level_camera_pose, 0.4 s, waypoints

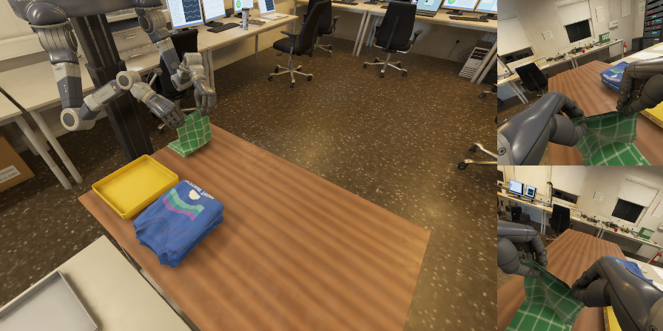R -270 540 845, 42 90 12, 69 -23 -69, 0, tips 15 39 126, 22 50 126, 4 50 126, -12 45 121, -28 49 109. L -197 540 915, -13 89 -43, -69 23 68, 0, tips 16 -42 122, 22 -56 125, 4 -56 124, -13 -52 122, -28 -54 109. Base. Camera 1514, 1 68 73, 100 -1 0
R433635461542590512569477431000t500500500i500500500m500500500r500500500l500500500 L451635479487589457431523568000t500500500i500500500m500500500r500500500l500500500 B500500500

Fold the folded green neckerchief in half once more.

R436635457538591517570483430000t502523491i498489495m501494497 L454635475483591461430517569000t501489496i499508497m500501499l500499500
